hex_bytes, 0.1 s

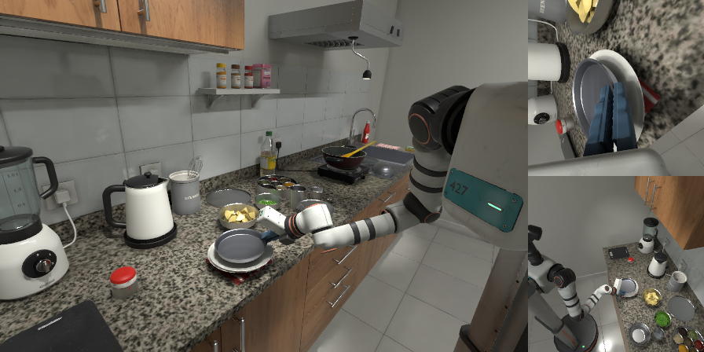R 25 465 715, -60 63 49, 78 60 19, 5. Camera 543, 1 34 94, 100 -3 0

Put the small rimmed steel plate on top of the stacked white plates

7E5829828800800800FFF
